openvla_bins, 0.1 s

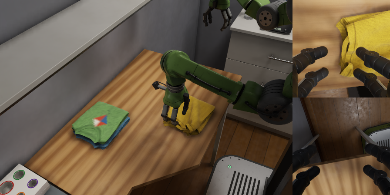R 351 -365 1289, 4 74 68, 76 42 -50, 69, tips 18 -43 146, 18 42 147, -18 42 147, -18 -43 147. L 112 66 971, 10 68 73, 56 -64 52, 40, tips 19 28 147, 18 -28 147, -18 -28 147, -18 28 147. Base. Camera 802, -4 -73 -68

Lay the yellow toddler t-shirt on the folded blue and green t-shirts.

121 130 126 128 125 126 140 128 128 128 128 128 128 128 128 128 128 128 128 128 128 128 128 128 128 81 128 128 128 128 128 128 128 128 128 128 128 128 128 128 125
